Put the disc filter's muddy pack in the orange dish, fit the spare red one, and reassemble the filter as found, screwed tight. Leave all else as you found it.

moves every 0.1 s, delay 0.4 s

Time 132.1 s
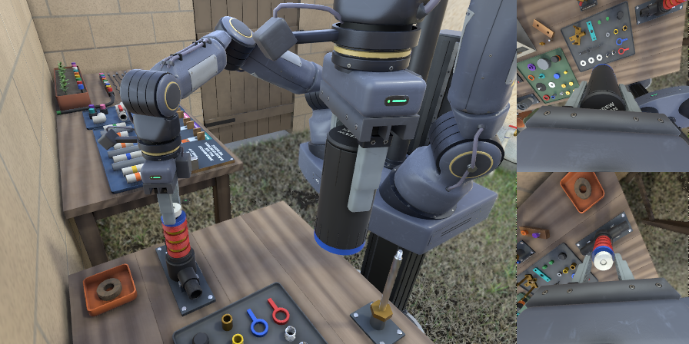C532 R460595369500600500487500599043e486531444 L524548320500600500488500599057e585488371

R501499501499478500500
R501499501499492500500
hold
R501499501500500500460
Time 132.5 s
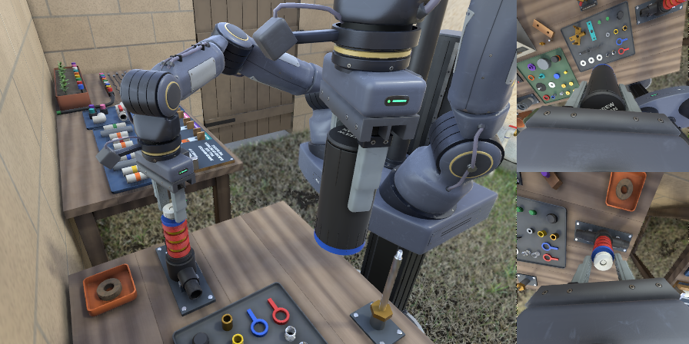C532 R460595369500600500421500561043e484534444 L524548320500600500488500599057e585488371

R501499501500500500460
R501499501500500500460
hold
R501499501500500500468
hold
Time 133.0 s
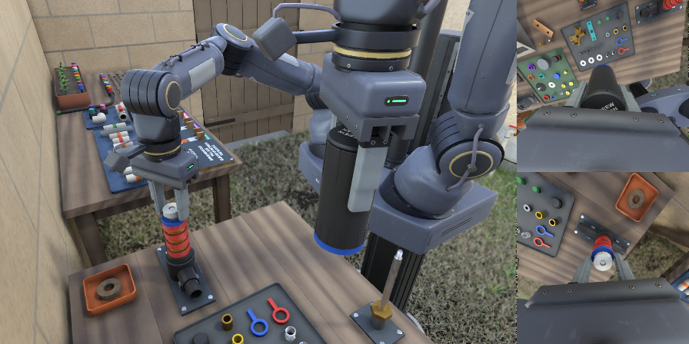C532 R460595369500600499410500544043e484534445 L524548320500600500488500599057e585488371

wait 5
R501500501500519500500
R501500501500537500500
R501500501500548500500
R501500501500553500500e503498497
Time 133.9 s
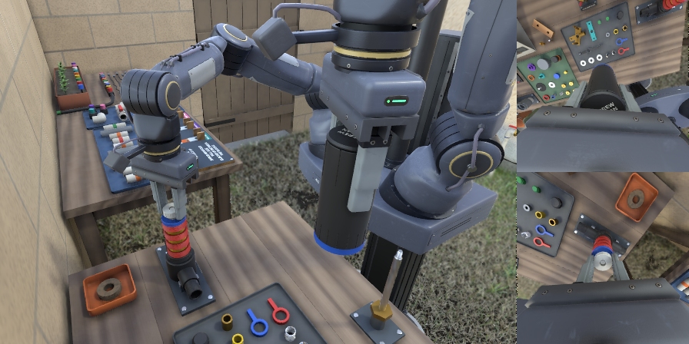C532 R460595370500600500410500544031e484534445 L524548320500600500488500599057e585488371

R501500501500554500500
R501500501500555500500
R501500500500554500500
R501500500500555500500
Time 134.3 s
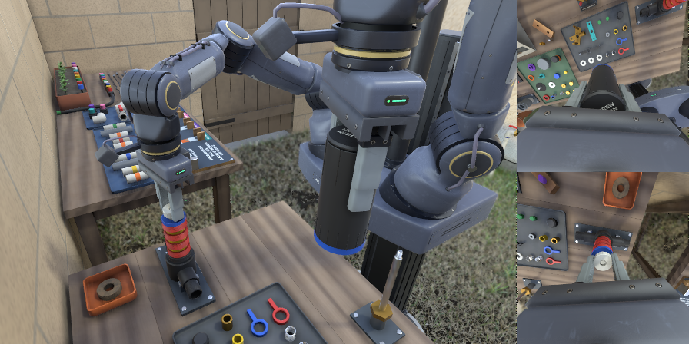C532 R460595370500600500439500579031e485533444 L524548320500600500488500599057e585488371

R501500500500556500500e503497496
R501500500500555500500
R501500500500554500500
R501500500500554500500
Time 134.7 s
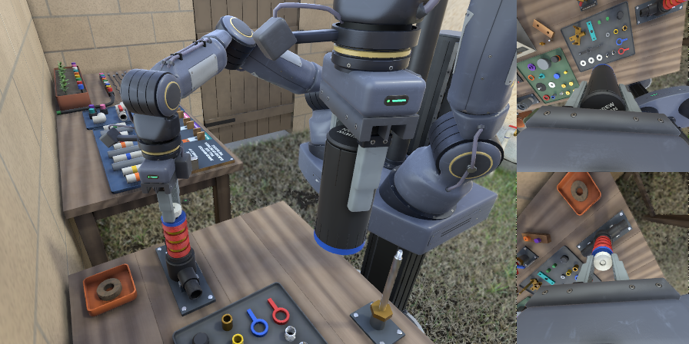C532 R460595370500600500514500599031e487530444 L524548320500600500488500599057e584488371

R501500500500555500500
R501500500500554500500
R501500500500554500500e504498496
R500500500500555500500
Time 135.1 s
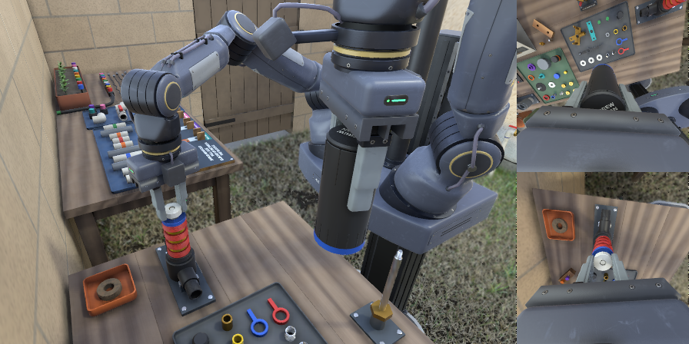C532 R460595370500600500582500557031e489528443 L524548320500600500488500599057e584488371

R500500500500555500500
R500500500500555500500
R500500500500556500500
R500500500500556501500
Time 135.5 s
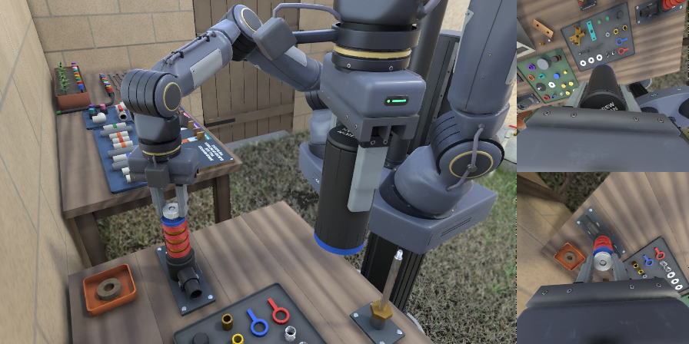C532 R460596370500600500598500479031e491525441 L524548320500600500488500599057e584488371

R500500500500554501500
R500500500500554500500e505498495
R500500500500555500500
R500500500500555500500
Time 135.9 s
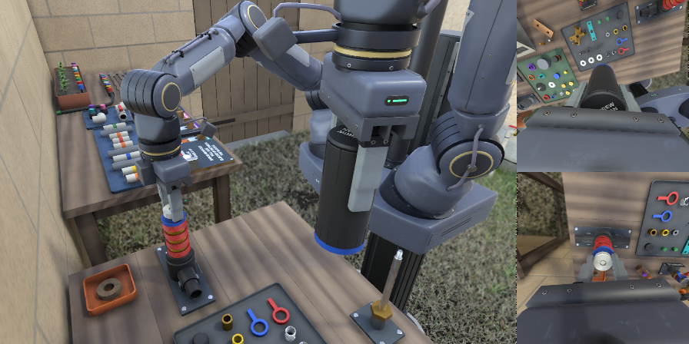C532 R460596370500600500552500414031e494523439 L524548320500600500488500599057e584488371

R500500500500554500500
R500500501500554500500
R500500501500555500500
R500500501500555500500e506499494
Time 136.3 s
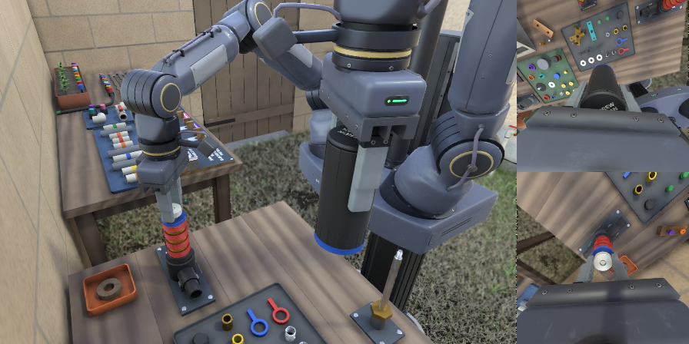C532 R460596370500600500473500404031e497521437 L524548320500600500488500599057e584488371

R500500501500555500500
R500500501500553500500
R500500501500548500500
R500500501500541500500
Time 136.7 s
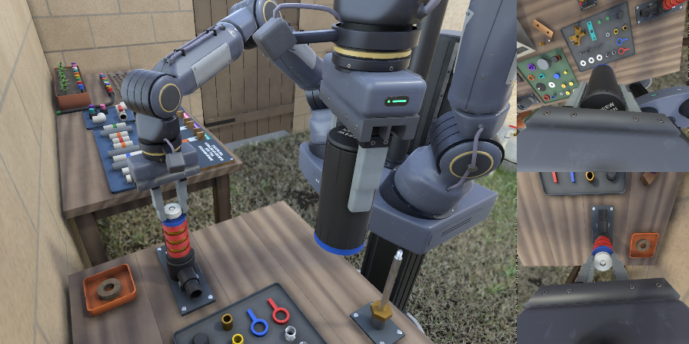C532 R460596369500600499412500453031e501519435 L524548320500600500488500599057e584488371

R501499501500526500500
R501499501500510500500
hold
hold
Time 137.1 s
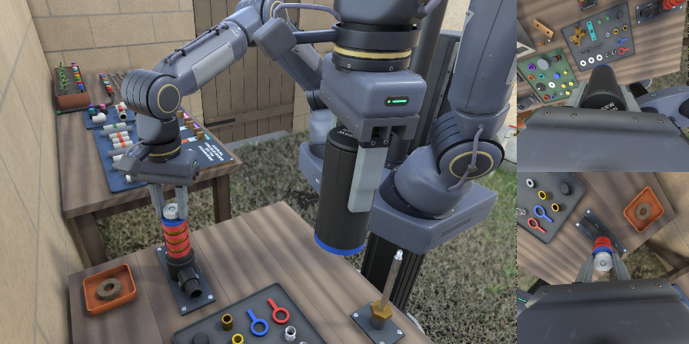C532 R460596369500600500403500526034e504518432 L524548320500600500488500599057e584488371

hold
hold
R501499502
R502499502
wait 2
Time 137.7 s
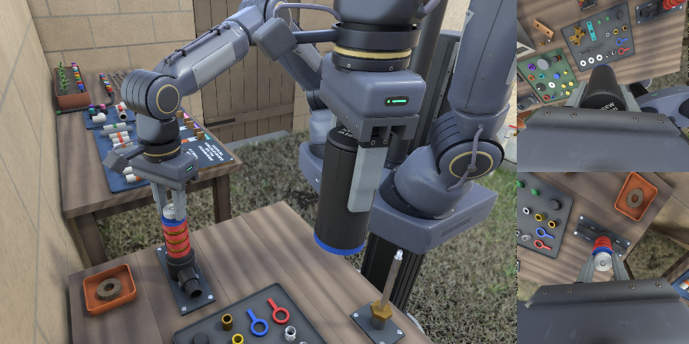C532 R460596369500600500412500547031e505518431 L524548320500600500488500599057e585488371

R502499502500501500517
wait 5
R500497501
R500491501
R501483505
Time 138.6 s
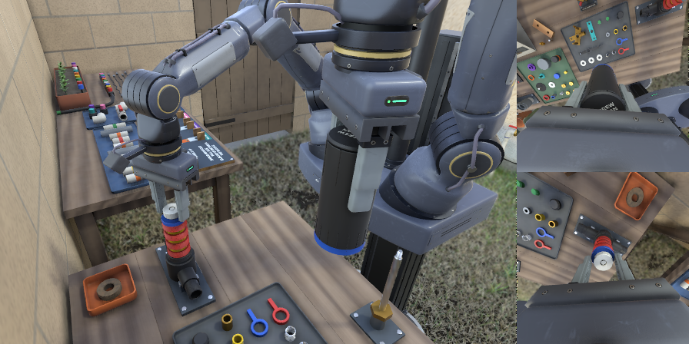C532 R461596370500600500412500547049e506517431 L524548320500600500488500599057e585488371

R501475511
R502470520 L498500504
R502469530 L493502508
R503471538 L484505514
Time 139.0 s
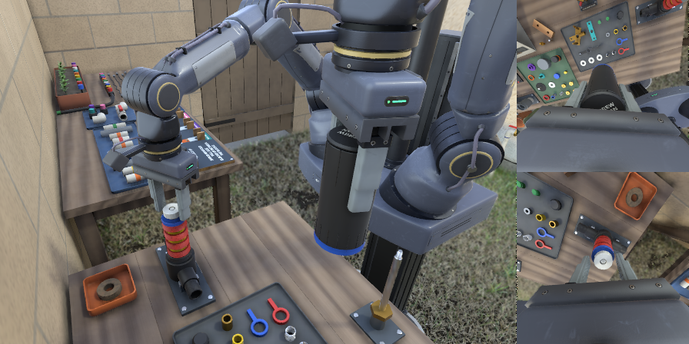C532 R460594370500600500412500548048e506517432 L524548320500600500488500599057e584488371

R503473543 L474508522
R503473545 L466511528
R503473545e507481537 L461513532
R504473545 L460513532
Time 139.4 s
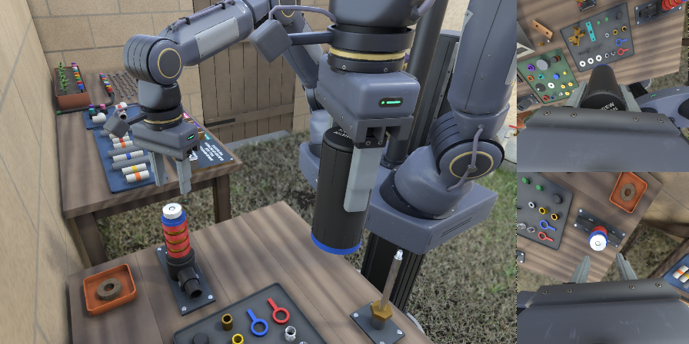C532 R461583377500600499412500548048e508509439 L523548321500600500488500599057e584488372

R503473544 L460513532
R504473543 L461513531
R504473543 L461513531
R504473544 L460514531
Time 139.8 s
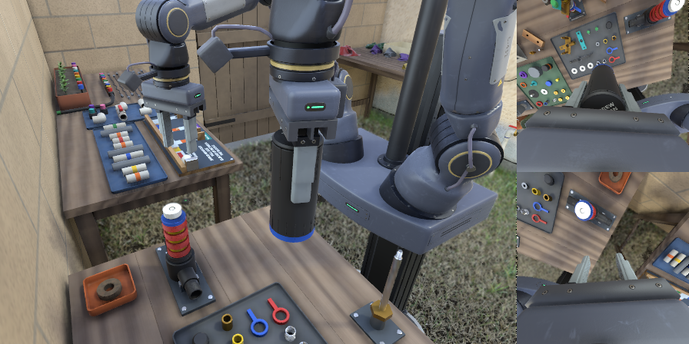C532 R462571396499600499412500548048e513498455 L509554332500600500488500599057e574490376

R503473545 L459514532
R503475541 L461513531
R504476538 L461514531
R504480531 L462514530
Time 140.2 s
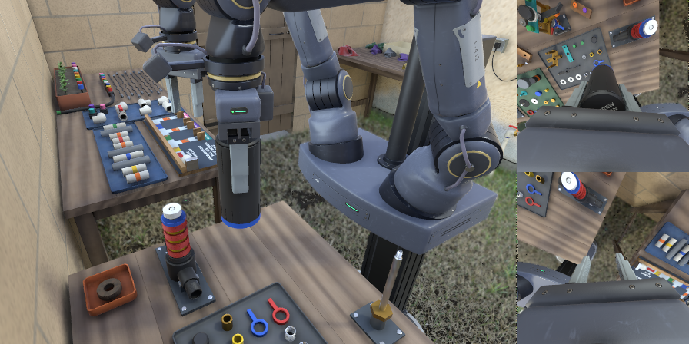C532 R464560414499600499412500548048e519492470 L492560346500600500488501599057e562495381

R503487521 L465512528
R502492511 L471510522
L480507515e481522505
L491503508e489513505
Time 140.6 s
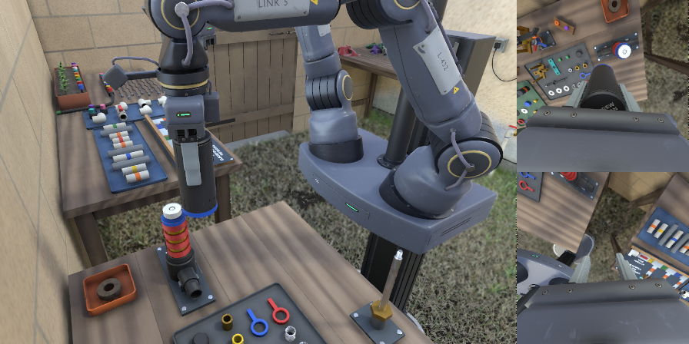C532 R465549433500600499412500548048e526489483 L474566360500600499488501599057e548505386

L497500504e495506503
Le498502500
hold
hold
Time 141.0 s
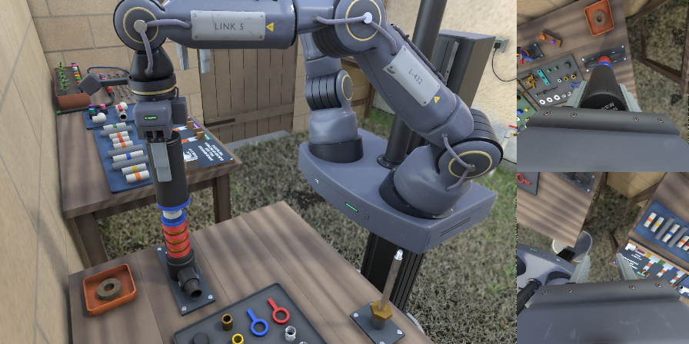C532 R465545439500600499412500548048e528489487 L461571370500600499488501599057e537516389

hold
hold
hold
L502499499
R502499499 L503499497
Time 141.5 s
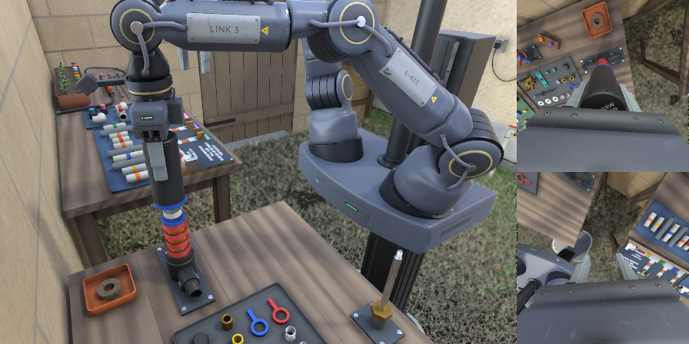C532 R465545439500600500412500548048e528489487 L460571371500600500488500599057e536517390

hold
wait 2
L502501500
L502505501
L501512501
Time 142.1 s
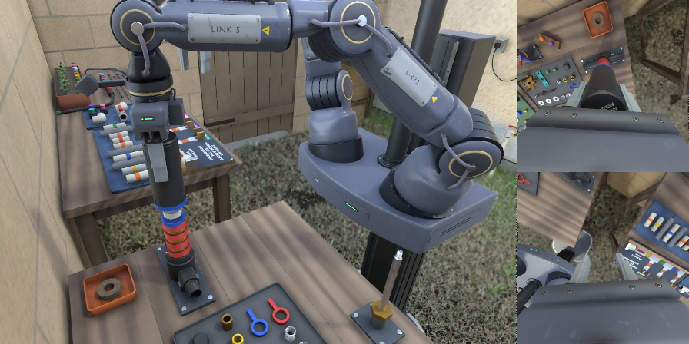C532 R465545438500600500412500548048e528489487 L460571370500600500488500599057e536516390

L501518500501499500500
L501523500
L502526500
L502530500
L502534500
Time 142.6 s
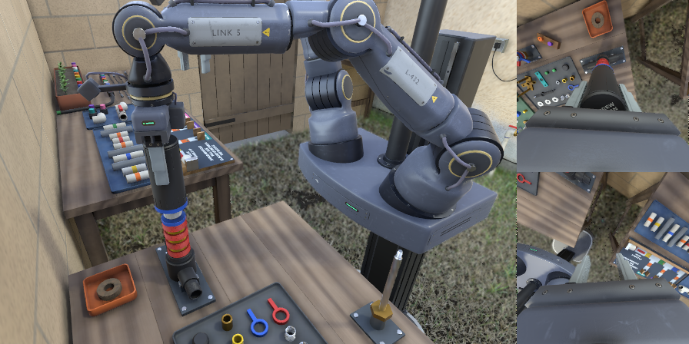C532 R465545438500600500412500548048e528489487 L460574370500600500488500599057e536516390

L502535500
L501533500
L501527500
L501520500
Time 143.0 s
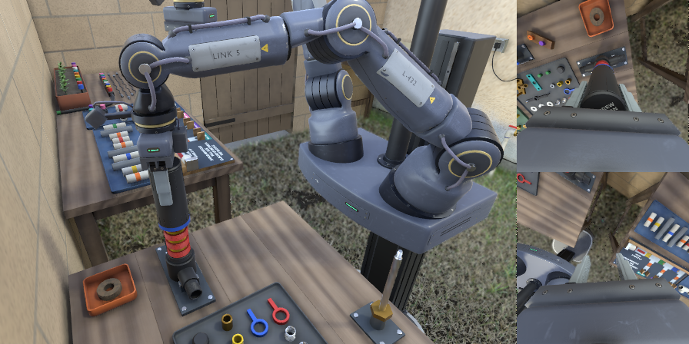C532 R465545438500600500412500548048e528489487 L460586370500600500487500599057e535518391

L502512500
L502506500
hold
hold
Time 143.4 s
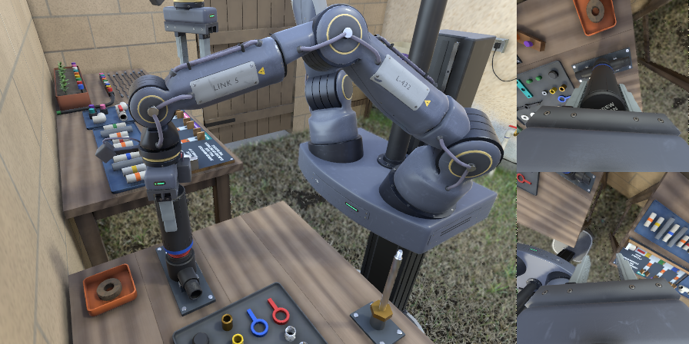C532 R465545438500600500412500548048e528489487 L460600370500600500487500599057e533521392

hold
L501503501501519501500
L501503501501538501500
L501503501501549501500
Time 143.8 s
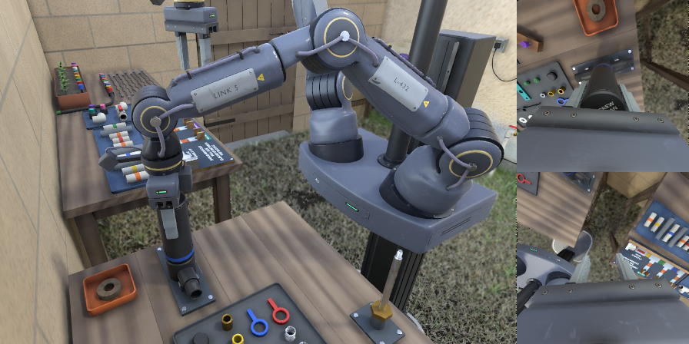C532 R465545438500600500412500548048e528489487 L460603370500600499487501599057e532522392

L501503501501553501500
L501503501501555500500
L501503500501555500500
L501503500501556500500
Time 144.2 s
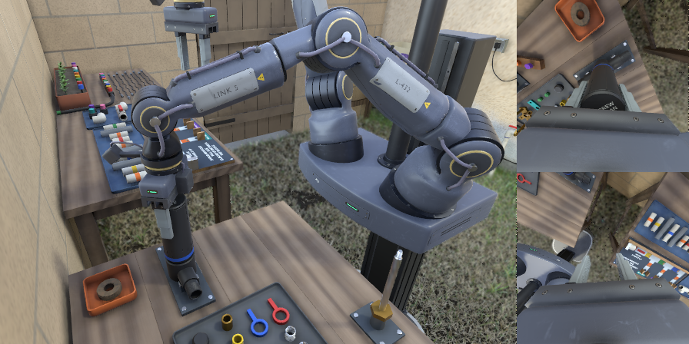C532 R465545438500600500412500548048e528489487 L460603370500600499523501597057e532522391

L501503500500556500500
L501503500500557500500
L500503500500557500500
L500502500500557500500
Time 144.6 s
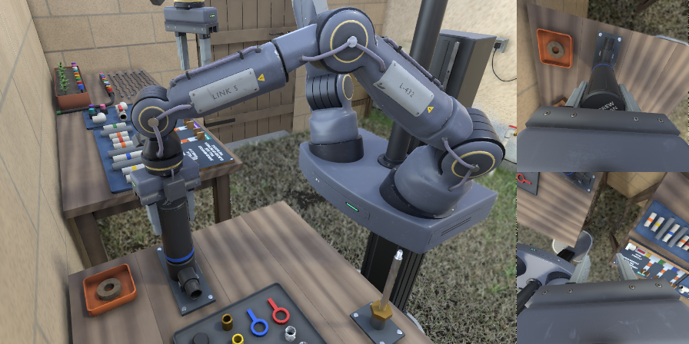C532 R465545438500600500412500548048e528489487 L460603370500600500586500551057e533520386

L500502500500556501500
L500502500500557501500
L499502500500556501500
L499502500500557501500
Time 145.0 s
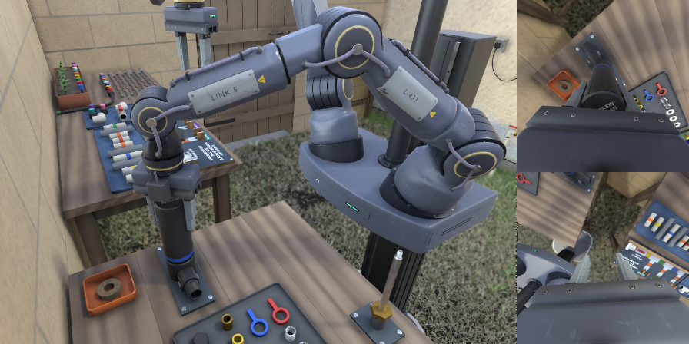C532 R466545438500600500412500548048e527489487 L460603370500600500596500471057e534520380

L499502500500555501500
L499502500500557501500
L499502501500556501500
L499502501500557501500
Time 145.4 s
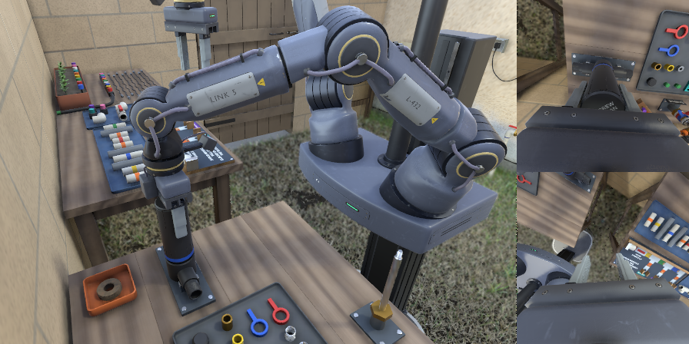C532 R466545438500600500412500548048e527489487 L461603370500600500544500410057e535520375

L499502501500556501500
L499502501500556501500
L499502502500557501500
L499502502500555501500
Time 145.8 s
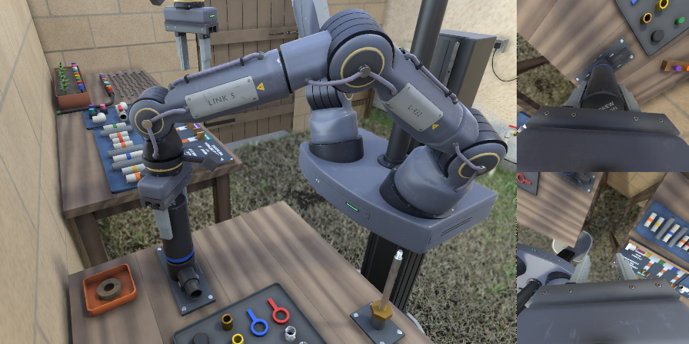C532 R465545438500600500412500548048e527489487 L461603370500600500463500407057e535521370

L499502502500556501500
L499502502500557501500
L500502502500557501500
L500502502500557501500
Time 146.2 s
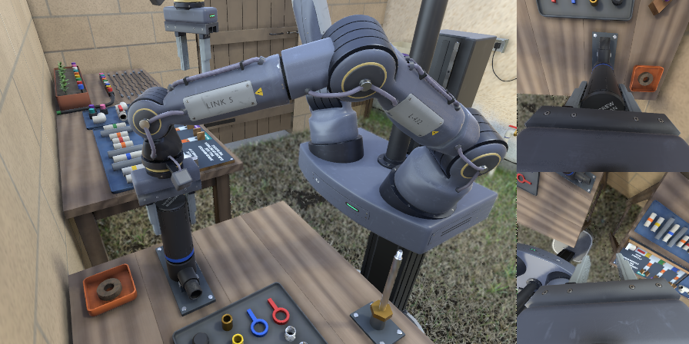C532 R465545438500600500412500548048e528489487 L460604370500600500407500463057e536523365

L500502502501556501500
L500501502501557501500
L501501502501555501500
L501500502501550501500
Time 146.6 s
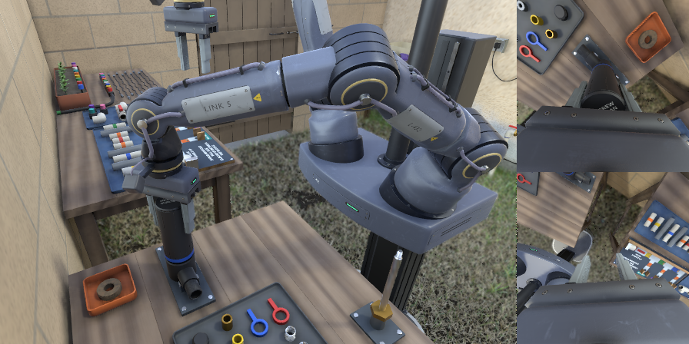C532 R465545438500600500412500548048e528489487 L460604370500600500410501543057e536526361

L501500502501540501511
L501500501501524501500
hold
L501500501
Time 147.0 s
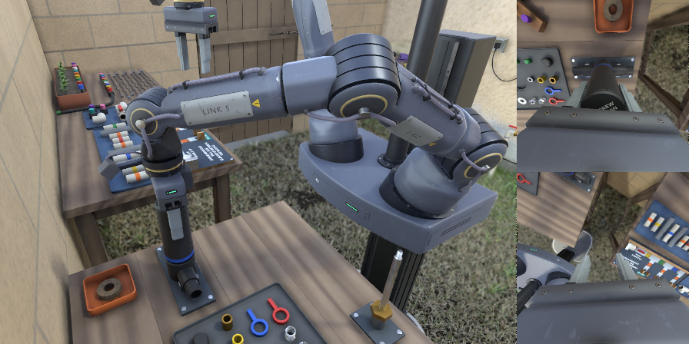C532 R465545438500600500412500548048e528489487 L460604370500600500470501595057e536528358

hold
hold
L501499500500497500500
L501499500500482500500
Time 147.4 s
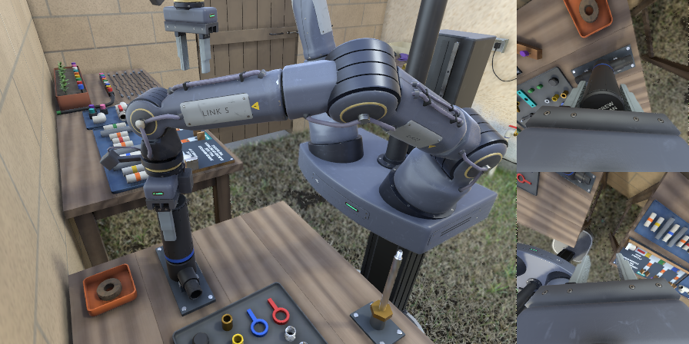C532 R465545438500600500412500548048e528489487 L460604370500600500498500600068e536529356

L501499500500465500500
L501499500500453500500
L502499500500447500500
L502499500500444500500
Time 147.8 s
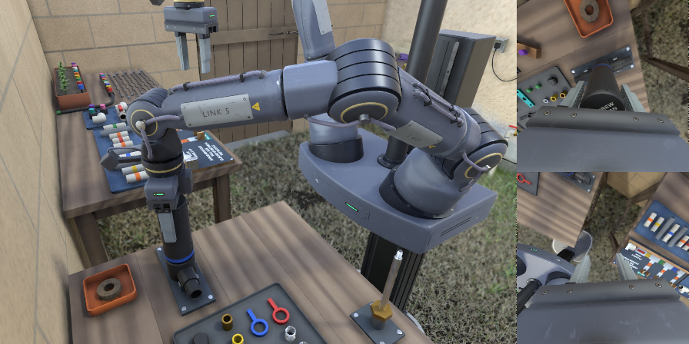C532 R465545438500600500412500548048e528489487 L460604370500600500493500600068e536529356

L501499500500444500500
L501499500500445500500
L501499500500444500500
L501500500501445500500
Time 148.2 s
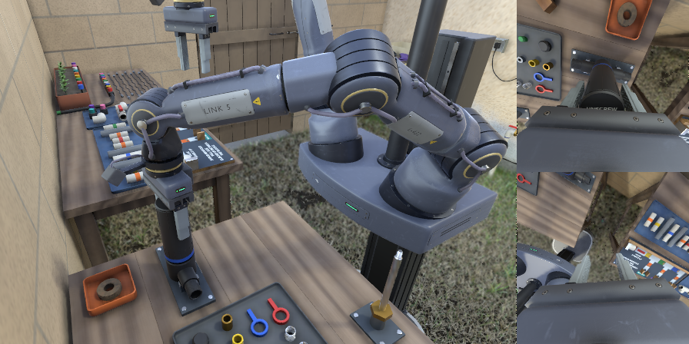C532 R465545438500600500412500548048e528489487 L460604370500600500430500571068e536527359

L501499500501444500500
L502499500500445500500
L502499500500445500500
L501500500500444499500
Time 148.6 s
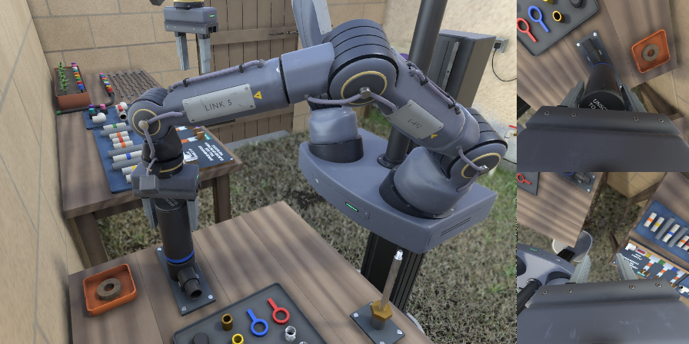C532 R465545438500600500412500548048e528489487 L460604370500600500400500497068e536524363

L501500500501444499500
L501500500500446500500
L502499500500445500500
L502499500500445500500
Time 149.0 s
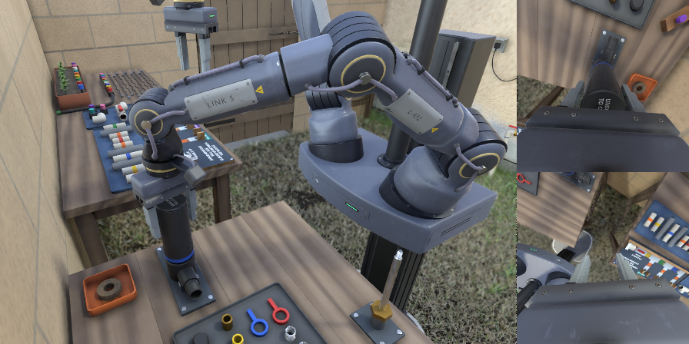C532 R465545438500600500412500548048e528489487 L460604370499600500435500424068e536522367

L501499500500445500500
L501499500500445500500
L501499500501446500500
L502499500501444500500
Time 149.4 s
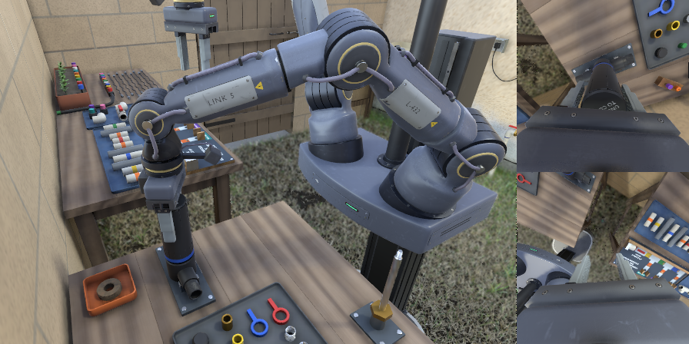C532 R465545438500600500412500548048e528489487 L460604370500600500512500401068e535521372

L502499499500445500500
L501500500500446500500
L501500500500446500500
L501499500500445500500
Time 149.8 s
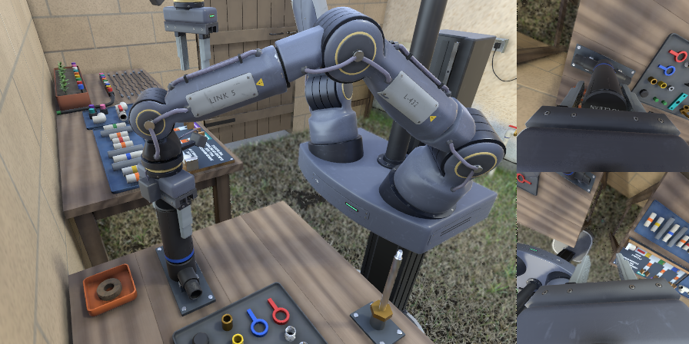C532 R465545438500600500412500548048e528489487 L460604370500600500581500441068e534520377

L501499500500444500500
L501499500500445500500
L502499500501445500500
L502500500501444500500
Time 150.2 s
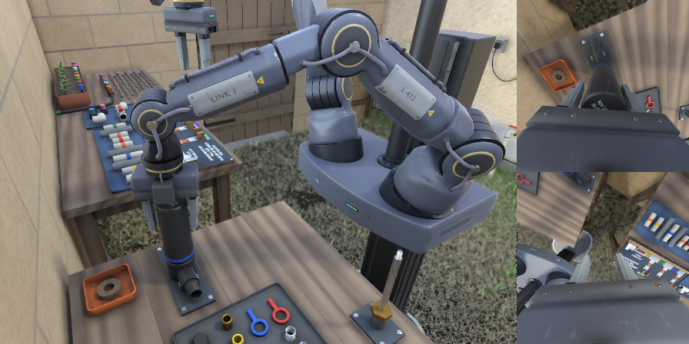C532 R465545438500600500412500548048e528489487 L460604370500600500598500518068e534520382

L502500499500445500500
L501499500500452500500
L501499500500462500500
L501499500500477500500
